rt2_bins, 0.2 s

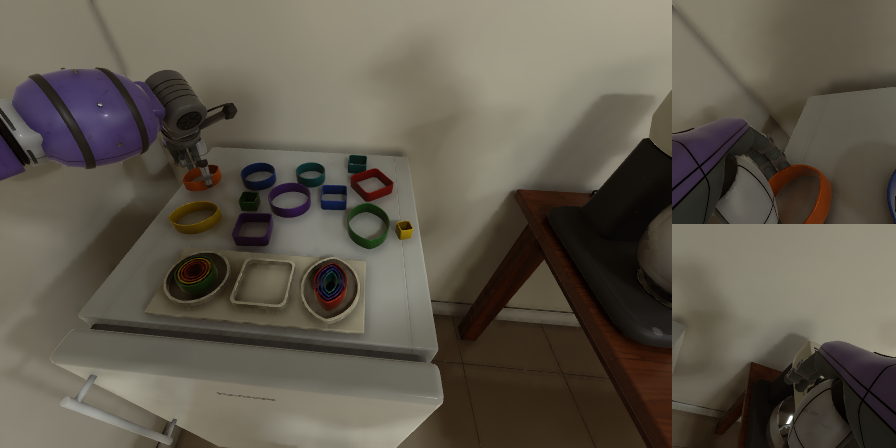R 469 -201 426, 0 0 -100, 100 0 0, 96, tips 15 -12 123, 21 106 124, 4 106 125, -13 107 122. L 523 545 35, 0 0 -100, -39 -92 0, 56, tips 15 -11 125, 24 -83 126, 7 -83 125, -10 -40 63. Base. Head 26 45. Camera 178 36 402, 64 31 -70, 44 -90 0

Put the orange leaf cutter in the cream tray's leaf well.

0 128 128 128 128 128 128 0 128 128 128 128 128 128 128 128 128 128 128 128 126 121 146 128 128 118 144 128 128 128 128 129 128 128 129 128 128 128 127 128 128 128 128 128
